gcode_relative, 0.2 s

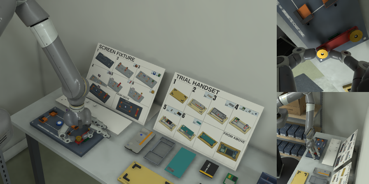R 425 -158 48, 0 0 -100, 63 -77 0, 29, tips 0 -27 158, 30 125 157, 0 25 160, -30 124 157. Base. Camera -378 -623 964, 79 21 -58, 31 -95 8

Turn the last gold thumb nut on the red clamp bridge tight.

G91 G1 X0.0 Y0.0 Z0.0 A0.0 B0.0 C-0.5 S20.6
M100 (thumb) 0.0 4.4 -0.5
M100 (middle) 0.0 -4.6 0.1
